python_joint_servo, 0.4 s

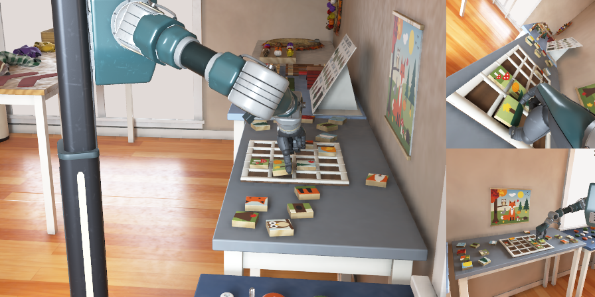R joints 63 55 -93 112 64 -36 -11, 462 -87 41, 13 -5 -99, 35 94 0, 33, tips 15 13 124, 15 77 125, 6 45 63, -10 43 56, -22 42 51. Torso joints 733. Base. Camera -128 -1526 589, 26 92 -31, 96 -27 0
arm.servo_j([1.101, 0.965, -1.619, 1.952, 1.119, -0.621, -0.184])
arm.gripper.move(0.033)
arm.move_thumb(0.015, 0.013, 0.124)
arm.move_index(0.015, 0.077, 0.125)
arm.move_middle(0.006, 0.045, 0.063)
arm.move_ring(-0.010, 0.043, 0.056)
arm.move_little(-0.022, 0.042, 0.051)
torso.move(0.733)
base.move(0.000, 0.000, 0.000)

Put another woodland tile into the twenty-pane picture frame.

arm.servo_j([1.083, 0.963, -1.620, 1.953, 1.091, -0.613, -0.169])
arm.gripper.move(0.019)
arm.move_thumb(0.015, 0.014, 0.124)
arm.move_middle(0.006, 0.044, 0.064)
arm.move_little(-0.021, 0.041, 0.051)
